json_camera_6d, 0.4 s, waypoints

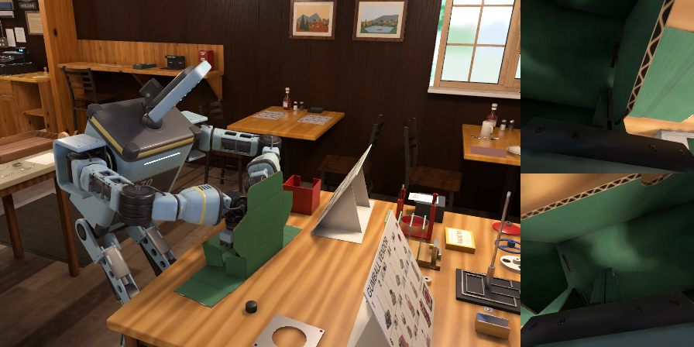R -80 287 1392, -1 94 34, 58 -27 77, 0. L 43 242 1513, 26 95 15, 56 -28 78, 3. Base. Camera 759, 1 -94 -34
{"right": {"position": [-0.080, 0.287, 1.392], "rotation": [-0.816, -0.206, 0.540, 0.578, -0.273, 0.769], "gripper": 0.000}, "left": {"position": [0.043, 0.242, 1.513], "rotation": [-0.783, 0.121, 0.610, 0.564, -0.275, 0.778], "gripper": 0.003}, "base": [0.000, 0.000, 0.000]}

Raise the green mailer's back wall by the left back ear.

{"right": {"position": [-0.079, 0.268, 1.379], "rotation": [-0.816, -0.220, 0.535, 0.578, -0.260, 0.774], "gripper": 0.040}, "left": {"position": [0.045, 0.255, 1.514], "rotation": [-0.783, 0.101, 0.614, 0.572, -0.270, 0.774], "gripper": 0.003}, "base": [0.000, 0.000, 0.000]}
